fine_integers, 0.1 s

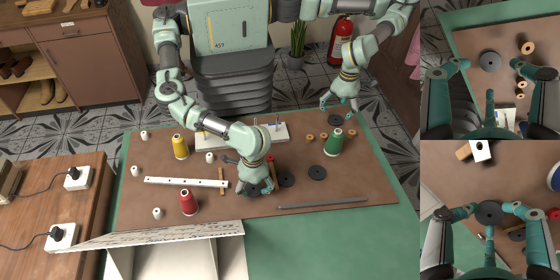R 588 7 44, 0 0 -100, -54 84 0, 50, tips 0 -32 146, 28 17 146, -30 17 146. L 321 363 73, -1 0 -100, 93 38 -1, 80, tips 0 48 146, 41 -24 147, -41 -24 146. Base. Camera 1073 -63 878, -64 -5 -76, 6 99 -12
58844,717,4427,8754,-30144,-27,5043,0,-3232,14621,2831,1668,14643,-2992,1709,14633,32085,36271,7318,-17496,-25999,58,7955,0,4772,14622,4146,-2360,14666,-4145,-2399,14631,0,0,0

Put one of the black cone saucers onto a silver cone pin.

55731,-775,9589,11724,-29101,-12,3579,0,-2378,14364,1769,1032,14311,-1939,1070,14313,32053,36285,7327,-17496,-26005,52,7945,0,4748,14614,4113,-2398,14671,-4148,-2412,14624,2,-3,1
